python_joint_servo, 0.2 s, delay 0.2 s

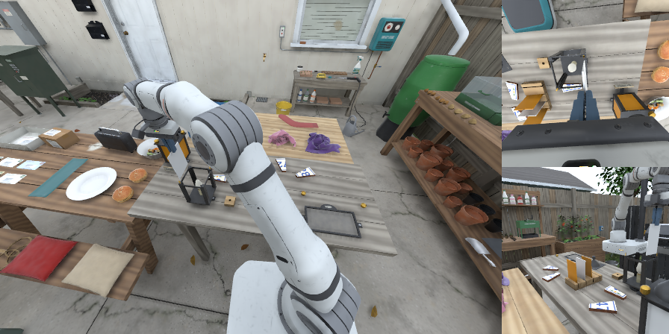R joints -51 37 63 -5 76 57, 486 498 338, 9 -1 -100, 8 100 0, 2. Torso joints 577. Base. Camera 4 157 760, 69 5 -72, 7 -100 0
arm.servo_j([-0.889, 0.652, 1.106, -0.080, 1.335, 0.990])
arm.gripper.move(0.002)
torso.move(0.577)
base.move(0.000, 0.000, 0.000)

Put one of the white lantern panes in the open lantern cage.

arm.servo_j([-0.888, 0.655, 1.125, -0.076, 1.313, 0.990])
arm.gripper.move(0.000)
